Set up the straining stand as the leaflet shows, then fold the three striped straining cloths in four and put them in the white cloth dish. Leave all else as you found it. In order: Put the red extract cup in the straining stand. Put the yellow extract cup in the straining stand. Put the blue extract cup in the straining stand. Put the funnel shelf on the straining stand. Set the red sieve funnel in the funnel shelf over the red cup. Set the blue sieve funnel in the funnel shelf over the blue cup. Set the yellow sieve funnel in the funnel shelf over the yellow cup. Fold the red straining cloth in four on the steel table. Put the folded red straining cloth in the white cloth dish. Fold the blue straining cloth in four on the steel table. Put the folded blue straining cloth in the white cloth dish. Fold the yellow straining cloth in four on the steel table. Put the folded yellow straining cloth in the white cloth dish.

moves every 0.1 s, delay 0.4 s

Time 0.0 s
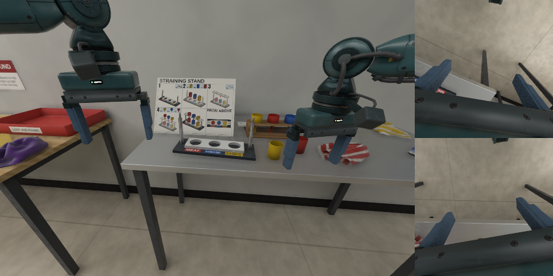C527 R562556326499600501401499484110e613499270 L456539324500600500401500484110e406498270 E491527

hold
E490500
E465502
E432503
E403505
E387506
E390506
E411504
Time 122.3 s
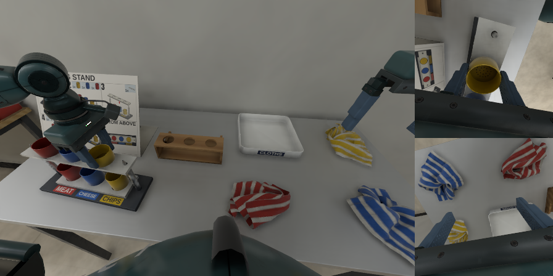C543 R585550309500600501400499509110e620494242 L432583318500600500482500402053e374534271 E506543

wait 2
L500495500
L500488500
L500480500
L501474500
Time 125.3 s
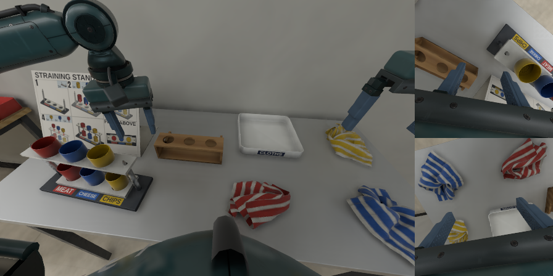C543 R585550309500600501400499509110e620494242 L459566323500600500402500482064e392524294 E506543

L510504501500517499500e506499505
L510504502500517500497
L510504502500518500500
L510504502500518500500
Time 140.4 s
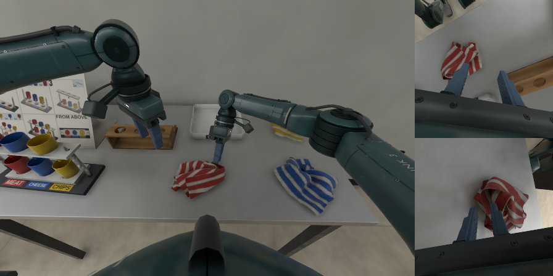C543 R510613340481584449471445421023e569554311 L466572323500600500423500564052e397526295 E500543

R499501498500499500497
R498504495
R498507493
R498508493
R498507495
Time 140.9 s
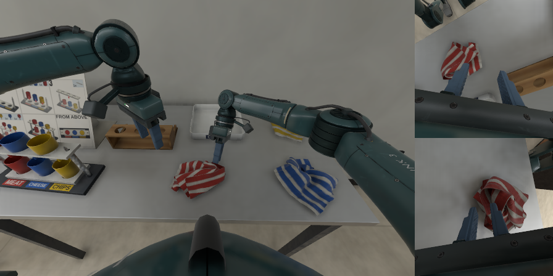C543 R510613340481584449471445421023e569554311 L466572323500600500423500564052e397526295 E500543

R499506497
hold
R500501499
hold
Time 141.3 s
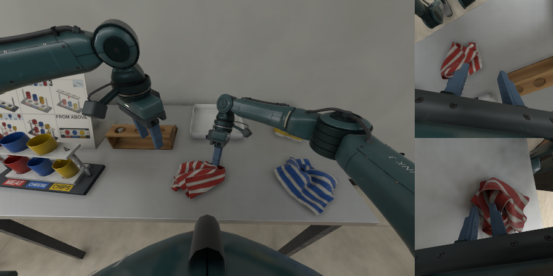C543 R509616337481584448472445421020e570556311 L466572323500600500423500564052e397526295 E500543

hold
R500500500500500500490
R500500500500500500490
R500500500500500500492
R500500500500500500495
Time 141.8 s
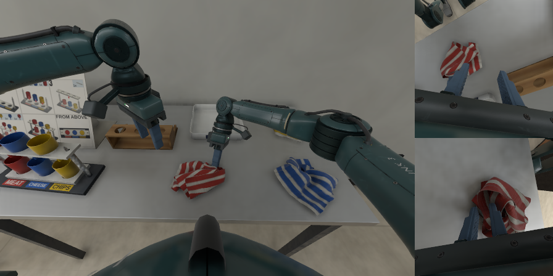C543 R509617336481584449472445421020e570557311 L466572323500600500423500564052e397526295 E500543

hold
hold
hold
hold
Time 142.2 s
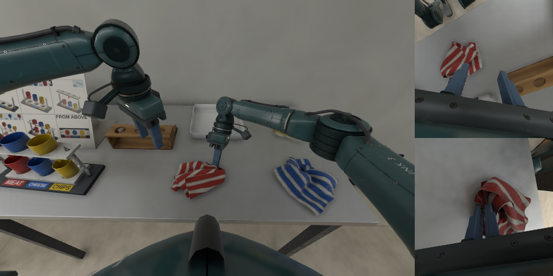C543 R509617336481584449472445421006e570557311 L466572323500600500423500564052e397526295 E500543

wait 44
R501496503
R502492505
R502487507
R503483509501501499500e499487502
R503479507504501498500e505482502
R502475505508501497500
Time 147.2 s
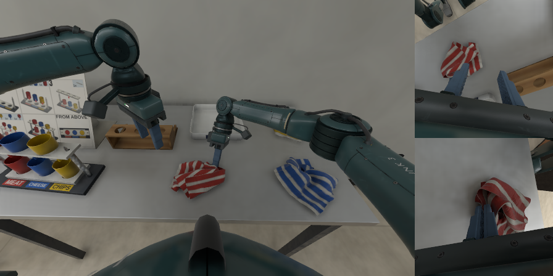C543 R509616336481584448472445421003e570556311 L466572323500600500423500564052e397526295 E500543

R502474503509501497500
R501473502510501496500
R501474502510501496500
R501474502510500496500
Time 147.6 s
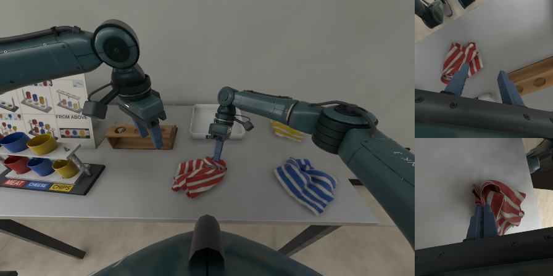C543 R510609340482585451470448420003e570551312 L466572323500600500423500564052e397526294 E500543

R501475502509501496500
R500477502508501497500e504479498
R501480502507500498500
R501484501506500498500
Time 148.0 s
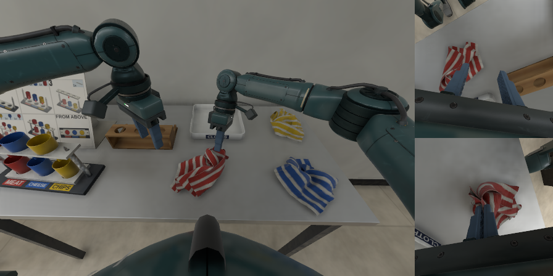C543 R511597341487593465467463414003e575542311 L466572323500600500423500564052e397526295 E500543

R501489500504501498500
R500491501503501498500
hold
R500499500
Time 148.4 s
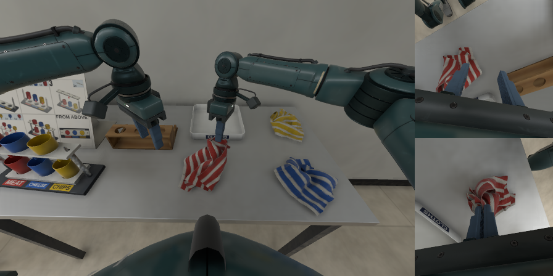C543 R511587342491597478464476410003e578534311 L466572323500600500423500564052e397526295 E500543

hold
hold
hold
hold
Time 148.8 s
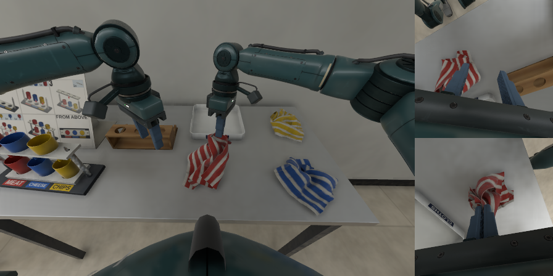C543 R511583342493598483463481409003e578531310 L466572323500600500423500564052e397527295 E500543

hold
R500494500501500501500
R501488499502499501500
R501480499503499501500
R501474499504500501500
R502467498505500501500
R503461498506500501500e507479493
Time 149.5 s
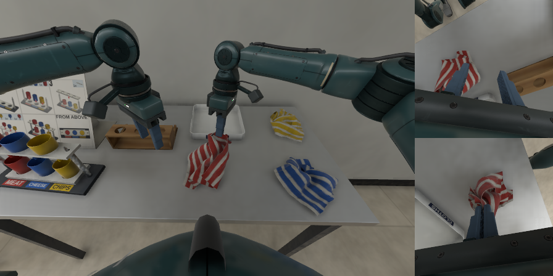C543 R512582342493598483463482409003e578531310 L466572323500600500423500564052e397527294 E500543

R503459497506499501500e506476492
R503458497506499502500e505478492
R503459498506500502500e504480492
R503461498506500501500e503481492
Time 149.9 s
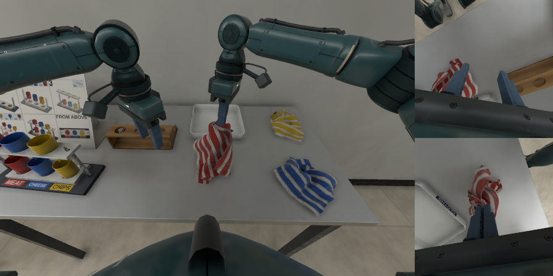C543 R512569341491599490464487408003e581525308 L466572323500600500423500564052e397526294 E500543

R502464498506500501500e501483493
R501468498505500502500e501485493
R501474499504499501500
R502479499503499501500
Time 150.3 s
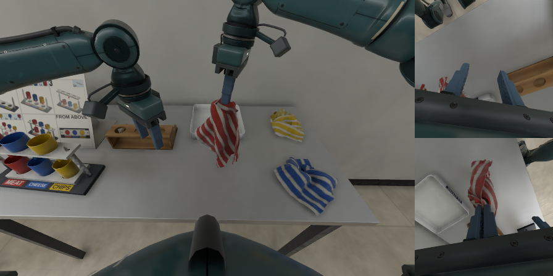C543 R514550340489599499465495406003e583515305 L466572323500600500423500564052e397527295 E500543

R501484499502500501500
R501489500502500500500
R500495500
R500499500
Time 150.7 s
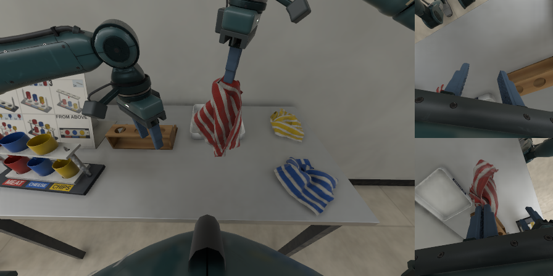C543 R514537339487599507466502406003e584509302 L466572323500600500423500564052e397526295 E500543

hold
R500500500
hold
hold
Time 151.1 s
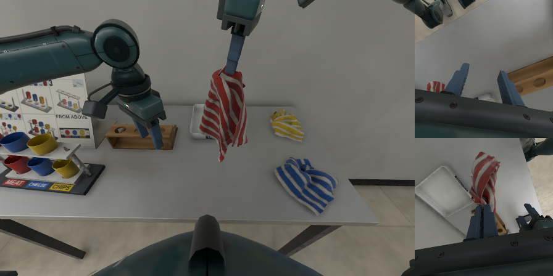C543 R515533339486599509466504406003e584507301 L466572323500600500423500564052e397526295 E500543

hold
hold
hold
hold
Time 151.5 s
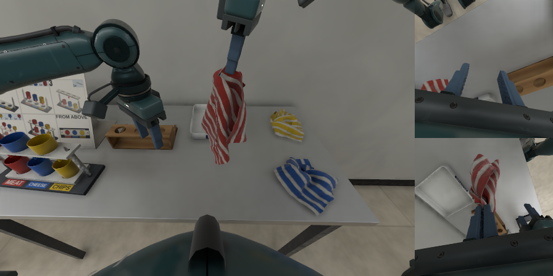C543 R515533339486599509466503406003e584507301 L466572323500600500423500564052e397526295 E500543

hold
hold
hold
hold
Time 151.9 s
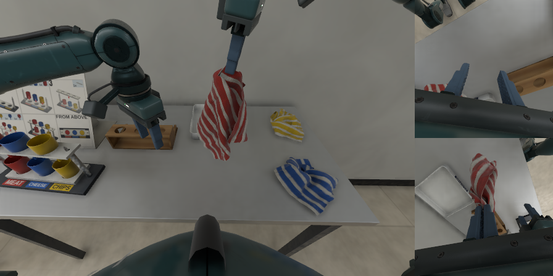C543 R515533339486599509466503406003e584507301 L466572323500600500423500564052e397526295 E500543

hold
hold
hold
hold
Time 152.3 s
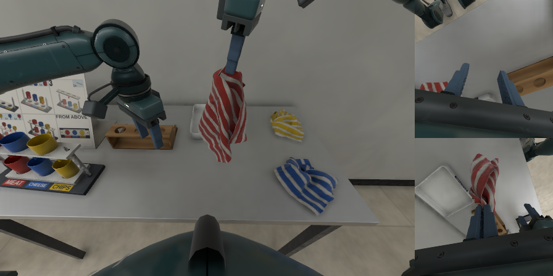C543 R515533339486599509466503406003e584507301 L466572323500600500423500564052e397526295 E500543

hold
hold
hold
hold
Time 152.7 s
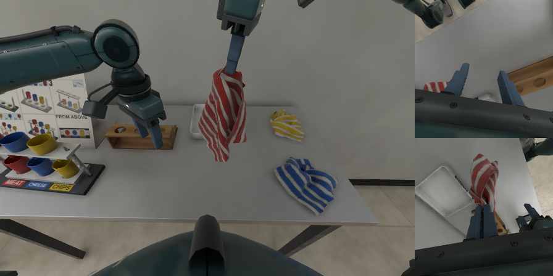C543 R515533339486599509466503406003e584507301 L466572323500600500423500564052e397526295 E500543

hold
hold
hold
hold
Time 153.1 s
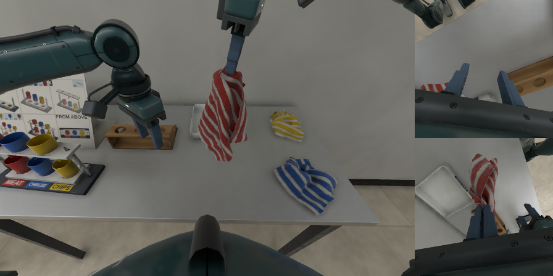C543 R515533339486599509466503406003e584507301 L466572323500600500423500564052e397526295 E500543

hold
hold
hold
hold
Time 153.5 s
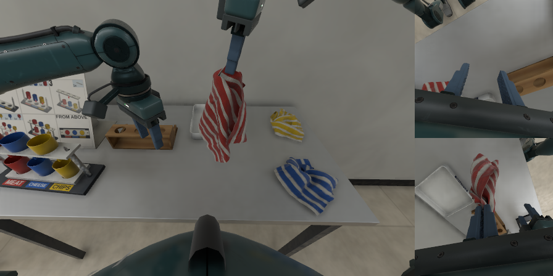C543 R515533339486599509466503406003e584507301 L466572323500600500423500564052e397526295 E500543

hold
hold
hold
hold
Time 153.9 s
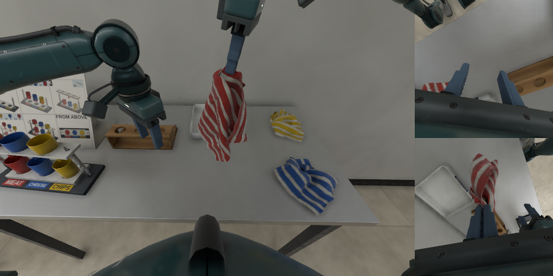C543 R515533339486599509466503406003e584507301 L466572323500600500423500564052e397526295 E500543

R501499500501498500500 L501501501501501498497
R502497500502495500500 L503503501502502496497
R503496500503492500500 L505505502504504494500
R504494500504490500500 L507506503505505492500
R505493500504488500500 L508507504506506490500
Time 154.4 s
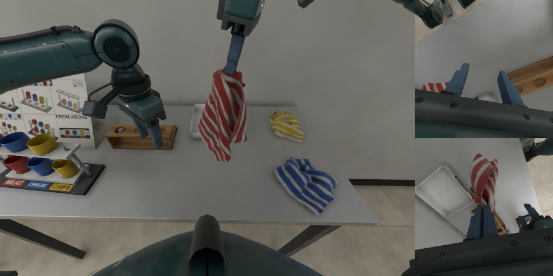C543 R515533339486599509466504406003e584507301 L466572323500600500423500564052e397526295 E500543

R506492500505486499500 L509508504507507488500
R506492500506485499500 L509507504507508488500
R506492500506484499500 L509507504507508488500
R506492500505485499500e508498495 L509508504507508488500
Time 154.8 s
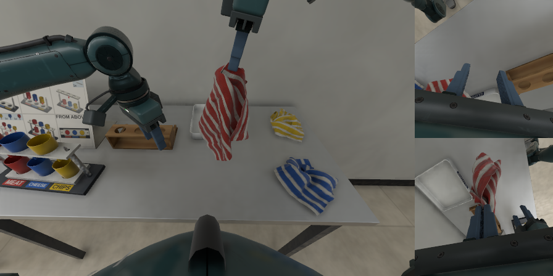C543 R516531339485598512479509403003e585507300 L469574324511599506428504569049e394529293 E500543

R505492499505485500500 L509508504507507488500
R505492499506485500500 L509507504507507487500
R506492500506485499500 L509507503507508487500
R506492500506485499500 L509507503507508488500
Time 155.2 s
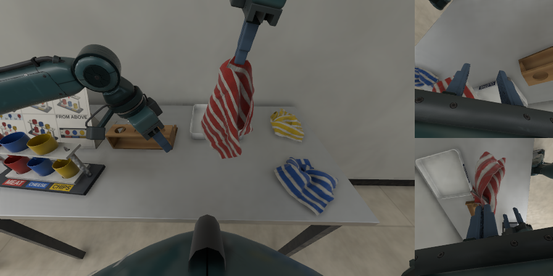C543 R519527339483597516502517401003e588507299 L473578326530594514438508578049e389535288 E500543

R505492500505485500500 L509507504507507488497
R505492499505485500500 L509506503507507488500
R506492499506485499500 L509506503507507488500
R506492499506485499500 L509507502507508488500
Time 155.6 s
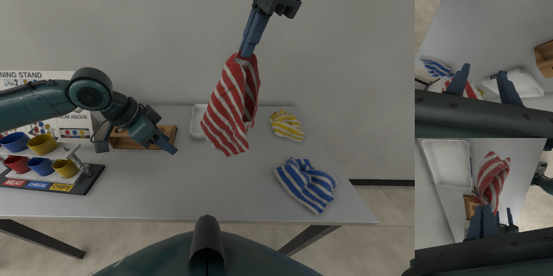C543 R521524339480596520525525407003e591507298 L477581327549585519449510585049e384542283 E500543

R505492500505485500500 L509507502507508488500
R505492500505485500500 L509506503507507488500
R506492499506485499500e506499496 L508506503507507488500
R505492499505487499500 L507505502506507489500
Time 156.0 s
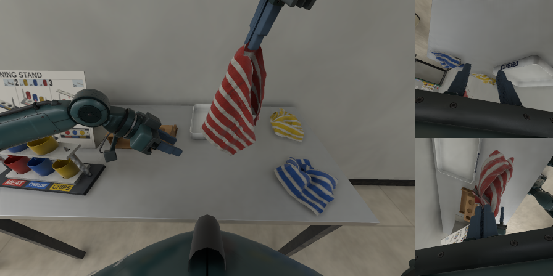C543 R524520338475594524546533418003e594508297 L481584329566572521461509592046e381547278 E500543

R504493499504488500500 L506505502506506490500
R504495500504489500500 L506504501505505491500
R504495500504491500500 L505503501504504493500
R502496499503494500500 L503502501503503495500
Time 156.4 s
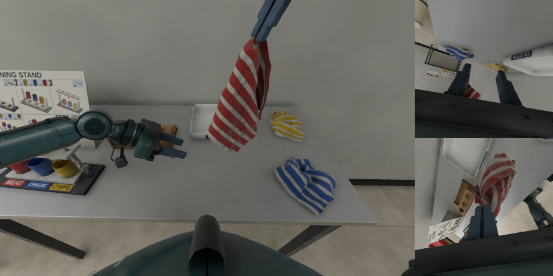C543 R526517338470592525564539433003e597509296 L485587330580557519473505596046e380554275 E500543

R501498499501496500500 L502502501503502496500
hold
hold
R500499500
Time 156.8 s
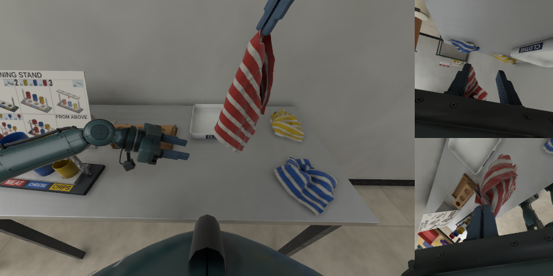C543 R528514338466591525573542446003e599510295 L487589330588545517480501598046e380560274 E500543

hold
R500500500
hold
hold
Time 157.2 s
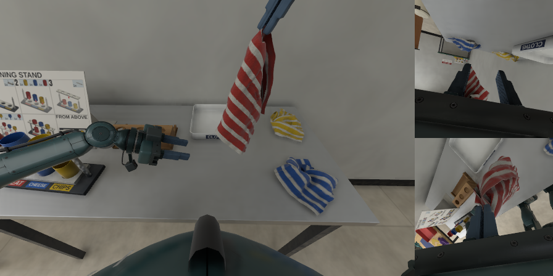C543 R528514338466591525574542448003e599510295 L487589331589542517482500598046e381562273 E500543

hold
hold
hold
hold
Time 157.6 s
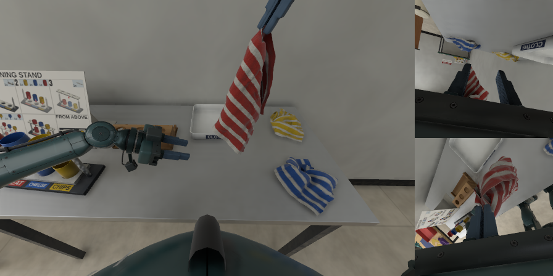C543 R528514338466591525574542448003e599510295 L487589330589542517482500598046e381562273 E500543

hold
hold
hold
hold
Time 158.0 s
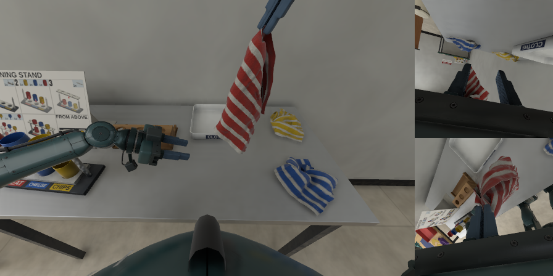C543 R528514338466591525574542448003e599510295 L487589330589542517482500598046e381562273 E500543

hold
R500497500501501500500 L503498499501499498500
R500494500501502500500 L506495498501498496500e499499499
R499491500500504499500 L509492497502496493500e499500498
R500489500500506499500 L512490497504495491500
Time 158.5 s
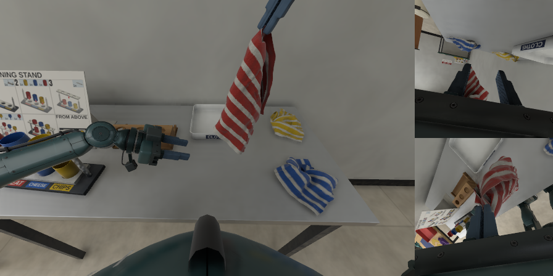C543 R528514338466591525574542448003e599510295 L487589330589542517482500598046e381562273 E500543

R500486500500507500500 L515489495505494490500
R500484500500508500500 L518487495505492488500
R500483500500508500500 L518486495505491487500
R500483500500508500500e493486495 L518485494505492487500
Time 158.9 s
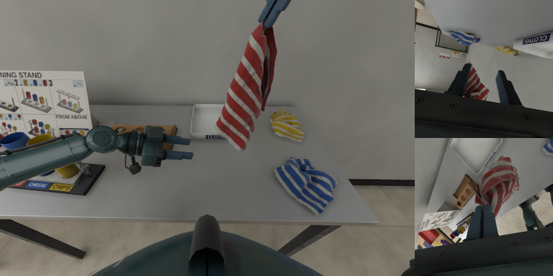C543 R528511338468591527572542445003e598508295 L491586329591535522477499597046e380562273 E500543

R500484500500509500500e494483491 L518484494505493487500
R500483500500509500500e494481489 L517484494506492487500
R500483500500508500500e493484492 L516486495506491488500
R500484500500508500500e491487495 L515487495505492488500
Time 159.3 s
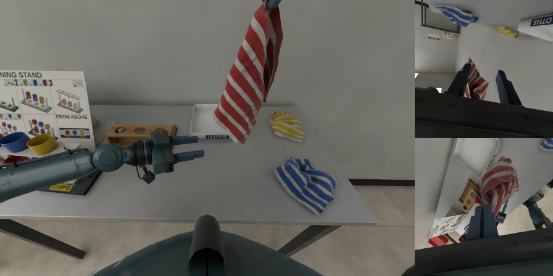C543 R528504338471591531565542436003e595503294 L498581327592516535465496594046e381564273 E500543

R500486501500508500500e492488494 L514488495504493489500
R500486500500507500500e492487493 L512488495504493490500
R500488499501506500500e493489493 L511490495504494491500
R500490500501505500500e495491493 L509492496503495492500
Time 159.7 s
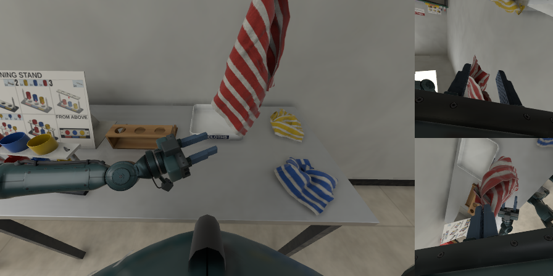C543 R528496338475591534556542428003e592496290 L506574325588495546453496588046e385559281 E500543

R500493501500503500500e495493496 L507494498502497494500
R500495501500502500500 L504495498502498496500
R500498500 L502498499
L501499500
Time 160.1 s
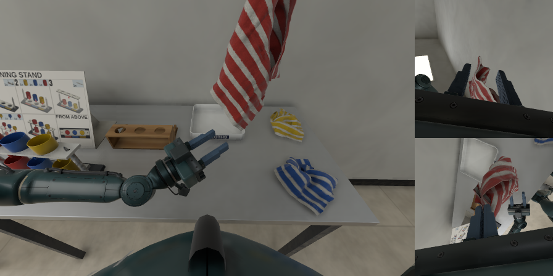C543 R528490338479591537548542423003e588490287 L511569323582479554445499583046e392566286 E500543

hold
hold
hold
hold
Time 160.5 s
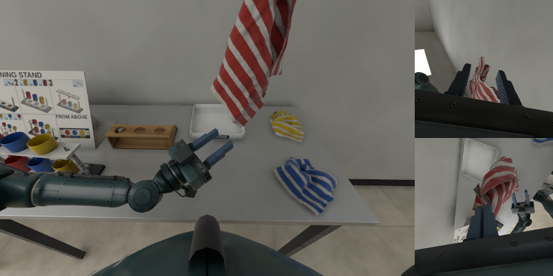C543 R528489338480591537546542422003e586488286 L513568322579474556442500582046e395570287 E500543

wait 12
L503499502500500500497
L506498504
L510496506
L512495509500499500497
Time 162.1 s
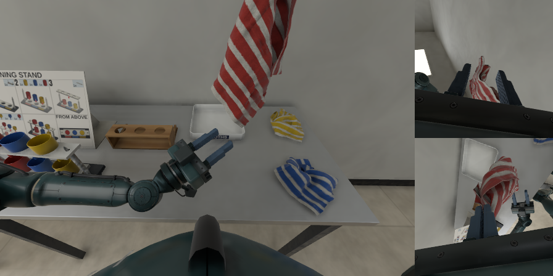C543 R528489338480591537546542422003e586488286 L513568322579474555443500582046e395569287 E500543

L515494510
L517493511500500500497
L517493511
L515494511500500500497
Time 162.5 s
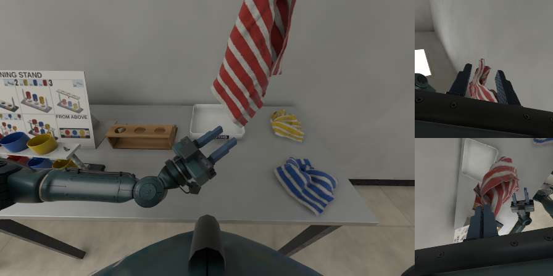C543 R528489338480591537546542422003e587488286 L516566324579474556442500582040e398570290 E500543

L512495509
L510496507500500500497
L508497505
L505498503
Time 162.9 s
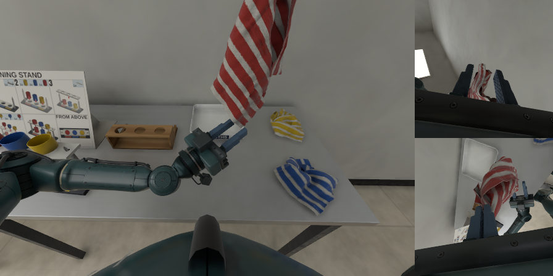C543 R528489338480591537546542422003e586488286 L523563329579474556442500582034e405569295 E500543

L502499502
hold
hold
hold
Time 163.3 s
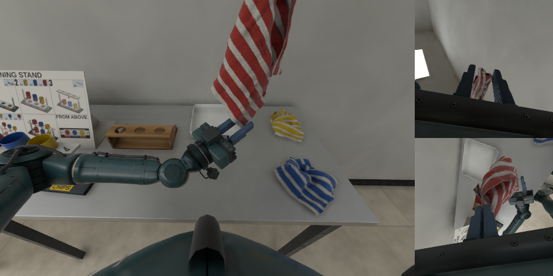C543 R528489338480591537546542422003e586488286 L527562332579474556442500582031e409569298 E500543

L500500500500500500469
hold
hold
hold
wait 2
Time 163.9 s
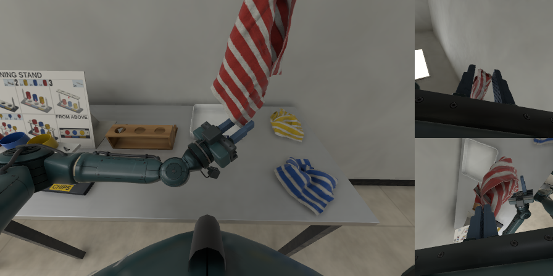C543 R528489338480591537546542422003e586488286 L528562332579474556442500582028e410568299 E500543

hold
hold
hold
hold
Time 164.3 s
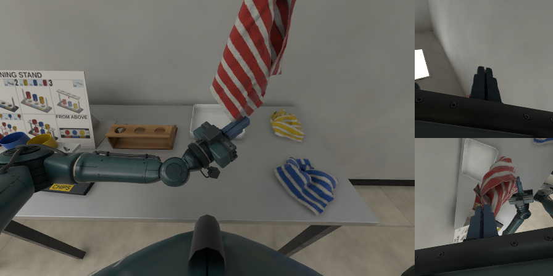C543 R528489338480591537546542422003e586488286 L528562332579474556442500582002e410568299 E500543

hold
R502503500499501502500 L498497500499501502500
R504507499498501505500 L496494501497501504500
R507511499497501508500 L493490501496501506500
R509514499496501509500 L490487501495502507500
R511517499494502511500 L488484502494502509500
R512520498494502513500 L486482502494502511500
R512519498495502513500 L487482502494503511500
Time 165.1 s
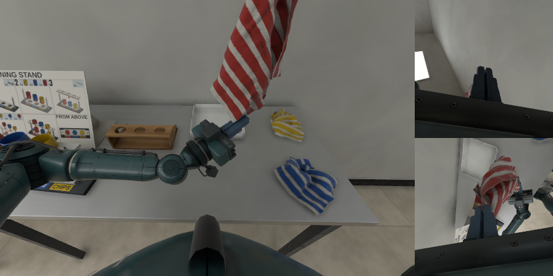C543 R529490338477590536544543421003e589490286 L527560333580477556443500582002e408565299 E500543

R511516498495502512500 L489484501494503510500e491439492
R509515499495501511500e521518494 L489485501494502509500e497427488
R510516499495501511500 L488485502494502509500e501425481
R511517499495502511500 L487484502495502509500e503430475
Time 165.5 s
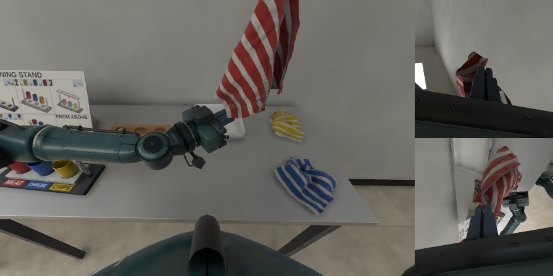C543 R534498337463588530535543417003e600499287 L521553333583493555445499584002e401548299 E500543

R511517499494502512500 L487482502494502510500e505439470
R512519498494502513500 L485480502493503512500e505446465
R512523498493502514500 L484478502493503513500e505454464
R508525498493503514500 L486476502494503513500
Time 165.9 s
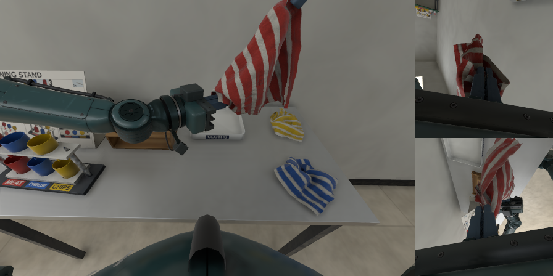C543 R538505337448582525525542413003e610508284 L516547334585510551449499586002e399518293 E500543

R503528498492504514500 L488475502494503513500
R498531496491504513500 L491474502494503512500e505483482
R496534495490504513500 L492473502494504513500e503491490
R494535496490504513500 L491473502494504513500e503495497
